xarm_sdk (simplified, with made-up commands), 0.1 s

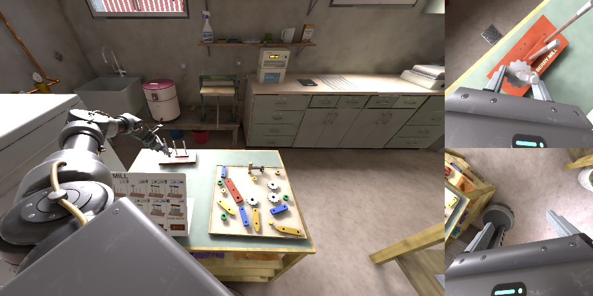R 450 -468 1166, 0 0 -100, 0 -100 0, 110. L 492 721 878, 44 -18 -88, -36 -93 1, 52. Base. Head 35 41. Camera 119 49 1510, 61 43 -66, 57 -82 0
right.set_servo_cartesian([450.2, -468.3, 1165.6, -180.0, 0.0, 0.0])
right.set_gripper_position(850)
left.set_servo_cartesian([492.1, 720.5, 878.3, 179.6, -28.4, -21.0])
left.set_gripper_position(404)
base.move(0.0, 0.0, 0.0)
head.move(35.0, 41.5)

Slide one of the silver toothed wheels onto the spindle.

right.set_servo_cartesian([450.2, -468.5, 1165.5, -180.0, 0.0, 0.0])
left.set_servo_cartesian([491.9, 720.5, 849.8, 179.9, -28.0, -21.2])
left.set_gripper_position(327)
